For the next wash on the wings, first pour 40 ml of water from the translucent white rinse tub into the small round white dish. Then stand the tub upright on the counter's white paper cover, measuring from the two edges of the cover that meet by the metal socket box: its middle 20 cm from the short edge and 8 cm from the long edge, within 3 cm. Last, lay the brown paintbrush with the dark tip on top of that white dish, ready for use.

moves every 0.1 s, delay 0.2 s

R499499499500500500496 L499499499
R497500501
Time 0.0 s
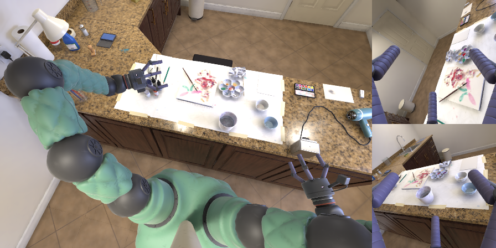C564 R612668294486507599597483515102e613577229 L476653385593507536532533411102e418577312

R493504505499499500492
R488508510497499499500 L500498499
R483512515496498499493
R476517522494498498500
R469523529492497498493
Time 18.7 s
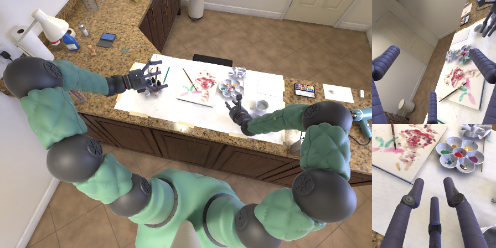C565 R560712383484553583575452545034e587601299 L474653384593507537532532411102e417577311

R467501537506484484500
R467503537506484484496
R466505537506484484500
R466507538505484484500
R466509538505484484500
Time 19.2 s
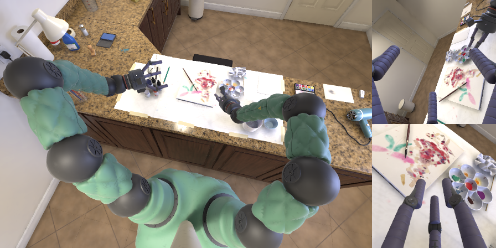C565 R546713398477551583550433555027e578606309 L474653384593507537532532411102e417577310

R465511538505484484497
R466512538505484484500
R465513538505484484500
R466514539506484484500
R466514538506484485497
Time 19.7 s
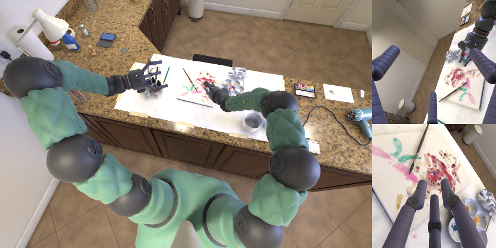C565 R531718415470552580520421558024e568615317 L474653384593507537533532411102e417577310

R467514537505484485500
R470512534505486486500
R475510530504488487500
R481508522504491490500
R487505515503494493500
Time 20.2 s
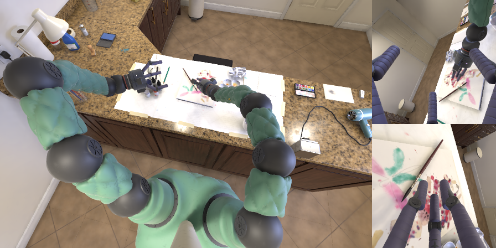C565 R517724431463553576489416553021e557629325 L474653384593507537533532411102e417577310

R492502508502496496500
hold
hold
hold
hold
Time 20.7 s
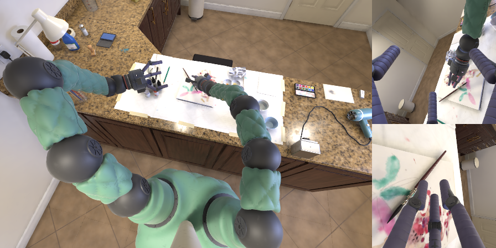C565 R511727438462554575475416548021e552637328 L474653384593507536532532411102e417577310

R501498498
hold
hold
R501497497
hold
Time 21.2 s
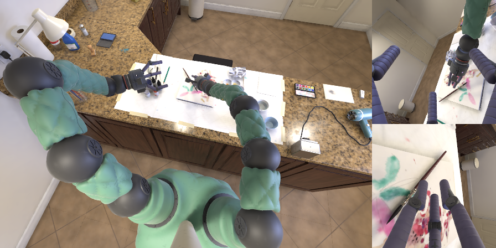C565 R511727438462554575475416548021e552637328 L474653384593507536532532411102e417577310

hold
hold
hold
R499502499
R498505502500500500497
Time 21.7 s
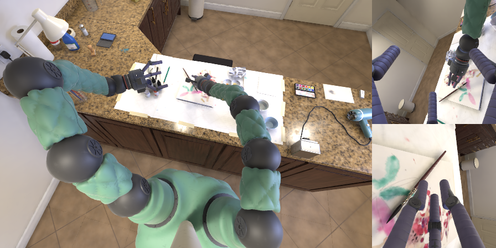C565 R511727438462554575475416548021e552636328 L474653384593507536532532411102e417577310

R496512506500500500497
R495517510
R495521509500500500497
R496521507
R498517504
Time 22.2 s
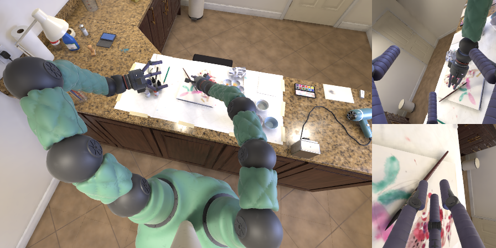C565 R510732441461555574475416549018e549644329 L474653384593507537532532411102e417577310

R499513501
R500508499
R500506497500500500481
R501504497
R501503497
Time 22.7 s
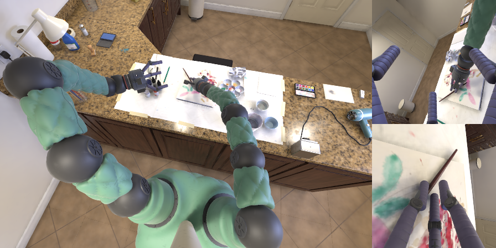C565 R509738443461555574475416549018e547652329 L474653384593507536532532411102e417577310

R501503496
hold
hold
hold
hold
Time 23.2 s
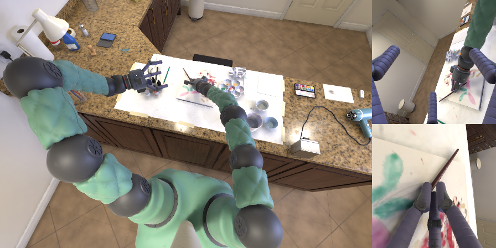C565 R508738446461554574475416548009e546654331 L473652386593507537533533411102e417576312

hold
hold
R501499495
R501494494
R503483492
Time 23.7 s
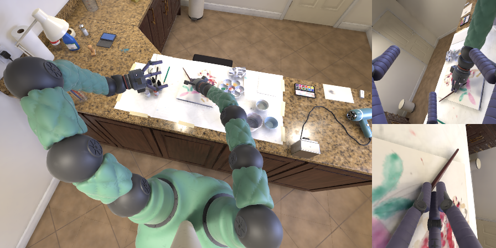C564 R508738446461554574475416548009e546654331 L474652386593507537533533411102e417576312

R505471490
R513460487501499500500
R522459482500498500500
R536464477500497500500
R547471474500496501500
